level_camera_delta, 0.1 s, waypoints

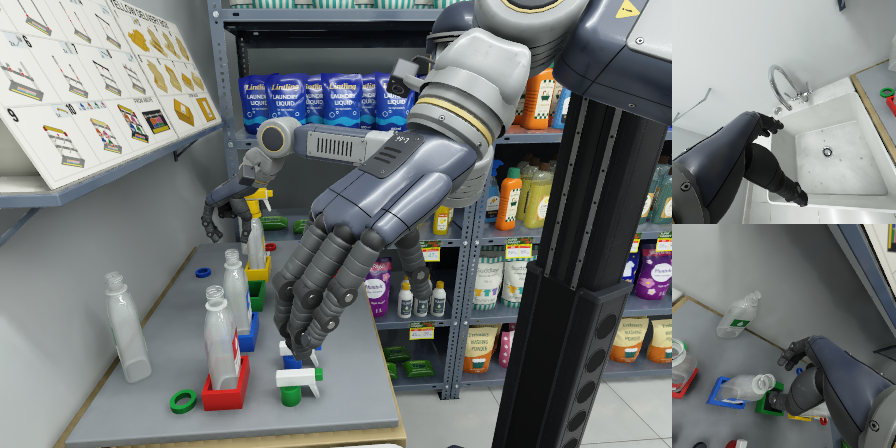R -219 285 681, -4 99 12, -99 -6 16, 42, tips 15 18 125, 24 75 126, 6 75 126, -10 40 66, -22 39 59. L 19 164 248, 0 100 0, 91 0 41, 96, tips 15 12 123, 21 -106 124, 4 -106 125, -13 -107 122, -28 -104 102. Base. Camera 563, 0 36 93, 100 1 0

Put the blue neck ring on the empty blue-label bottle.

R490500550499500500500t499500500i500500500m500500500r500500500l500500500 L500500500500500500500 B500500501
